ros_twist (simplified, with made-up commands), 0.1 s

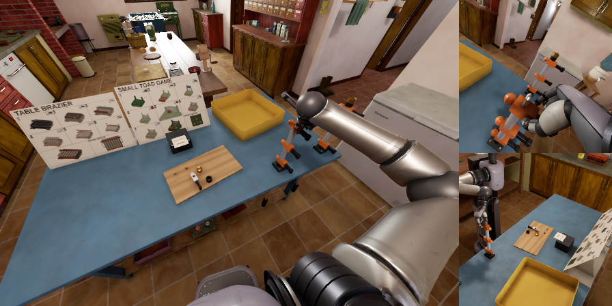R 502 -402 279, 34 6 -94, 16 -99 0, 14, tips 13 21 104, 13 58 105, 5 38 52, -8 36 47. Base. Head -15 49. Camera 126 -23 659, 64 -17 -75, -26 -97 0

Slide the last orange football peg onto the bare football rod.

twist: {linear: {x: -0.053, y: -0.006, z: 0.037}, angular: {x: 0.00, y: 0.00, z: 0.00}}
gripper: {position: 0.022}
thumb: {thumb_x: -0.001, thumb_y: -0.047, thumb_z: 0.000}
index: {index_x: 0.000, index_y: 0.042, index_z: 0.000}
middle: {middle_x: 0.000, middle_y: -0.005, middle_z: 0.020}
ring: {ring_x: 0.000, ring_y: -0.005, ring_z: 0.020}
cmd_vel: {linear: {x: 0.000, y: 0.000}, angular: {z: 0.00}}
head: {pan: 0.00, tilt: 0.00}
